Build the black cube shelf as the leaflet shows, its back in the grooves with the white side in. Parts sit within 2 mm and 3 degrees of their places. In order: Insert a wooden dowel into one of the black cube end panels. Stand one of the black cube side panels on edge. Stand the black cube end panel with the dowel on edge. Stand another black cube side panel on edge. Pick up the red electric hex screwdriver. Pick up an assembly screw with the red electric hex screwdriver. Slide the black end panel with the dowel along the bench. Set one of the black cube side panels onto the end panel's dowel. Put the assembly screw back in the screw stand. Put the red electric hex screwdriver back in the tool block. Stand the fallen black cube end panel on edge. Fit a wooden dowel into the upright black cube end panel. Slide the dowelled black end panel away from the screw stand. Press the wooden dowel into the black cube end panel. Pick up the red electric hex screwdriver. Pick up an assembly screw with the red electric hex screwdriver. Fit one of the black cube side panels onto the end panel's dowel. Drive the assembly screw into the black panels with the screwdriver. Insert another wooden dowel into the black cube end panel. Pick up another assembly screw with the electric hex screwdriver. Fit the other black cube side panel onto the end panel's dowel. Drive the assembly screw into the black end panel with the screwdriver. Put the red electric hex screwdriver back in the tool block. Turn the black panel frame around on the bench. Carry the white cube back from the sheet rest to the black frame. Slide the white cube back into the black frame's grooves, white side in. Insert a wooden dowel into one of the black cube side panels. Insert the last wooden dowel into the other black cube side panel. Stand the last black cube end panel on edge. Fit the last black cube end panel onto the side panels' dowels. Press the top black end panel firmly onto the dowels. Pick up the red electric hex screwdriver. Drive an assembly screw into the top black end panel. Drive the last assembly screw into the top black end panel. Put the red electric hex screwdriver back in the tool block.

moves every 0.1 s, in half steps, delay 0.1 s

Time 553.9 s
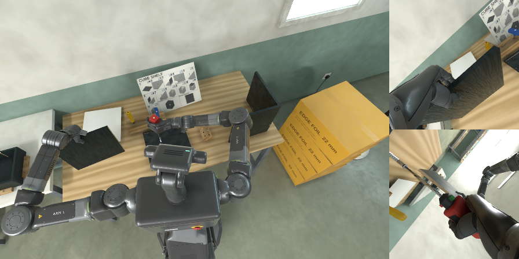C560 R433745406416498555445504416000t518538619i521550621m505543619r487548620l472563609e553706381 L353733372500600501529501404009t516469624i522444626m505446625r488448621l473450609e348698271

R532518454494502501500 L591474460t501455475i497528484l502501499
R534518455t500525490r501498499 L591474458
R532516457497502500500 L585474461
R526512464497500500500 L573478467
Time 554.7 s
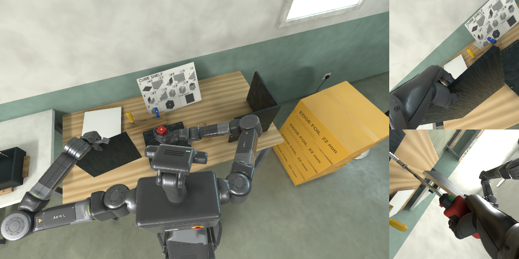C560 R443751392417500556444500417000t517538620i521550621m505543619r489546619l473563609e565715377 L381728360500600501529501404009t516469624i521445625m505446625r488448621l474450608e348697269

hold
R504496498 Ll499500500
Rt501525489r500497498l499500500
L506492499
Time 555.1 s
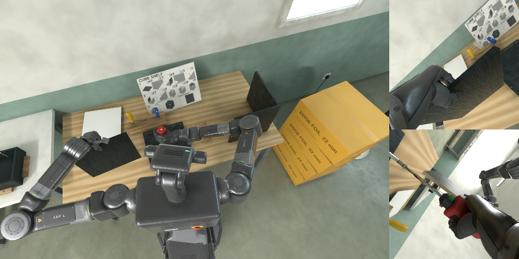C560 R442751392417500556444500417000t517538620i521550621m505543619r489546619l473563609e565715377 L381728360500600501529501404009t516469624i521445625m505446625r488448621l474450608e348697269

Lt501455475i497529484l501501500
Rr500499500l501499500
L503494500
hold
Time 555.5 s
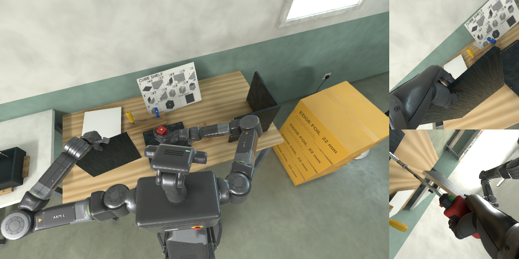C560 R443751392417500556444500417000t517538619i521550621m505543619r488545618l472563609e566715377 L381728360500600501529501404009t516469624i521445625m505446625r488448621l473450609e348697270

hold
hold
B500500495
B501499487
B502498475
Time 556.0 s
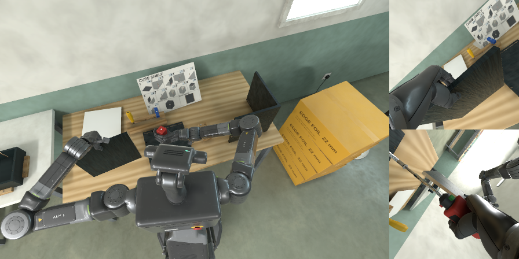C560 R443751392417500556444500417000t517538619i521550621m505543619r488546619l472563609e566715376 L381728360500600501529501404009t516469624i521445626m505446625r488448621l474450609e348697270

B503496464
B503495454
B503495446
B504494438
